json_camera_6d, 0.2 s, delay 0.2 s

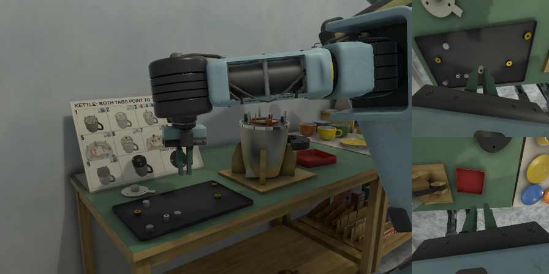R 469 -196 1226, 1 97 22, 71 -17 69, 16. L -57 90 881, 1 97 22, 97 -6 25, 12. Base. Camera 395, 0 -97 -23
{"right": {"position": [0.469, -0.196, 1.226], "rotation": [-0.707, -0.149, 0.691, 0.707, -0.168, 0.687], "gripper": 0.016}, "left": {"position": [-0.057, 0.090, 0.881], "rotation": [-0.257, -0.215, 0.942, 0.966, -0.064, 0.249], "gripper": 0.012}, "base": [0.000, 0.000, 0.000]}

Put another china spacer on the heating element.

{"right": {"position": [0.469, -0.195, 1.226], "rotation": [-0.707, -0.150, 0.691, 0.707, -0.167, 0.687], "gripper": 0.016}, "left": {"position": [0.000, 0.017, 0.924], "rotation": [-0.462, -0.193, 0.866, 0.887, -0.117, 0.447], "gripper": 0.008}, "base": [0.000, 0.000, 0.000]}
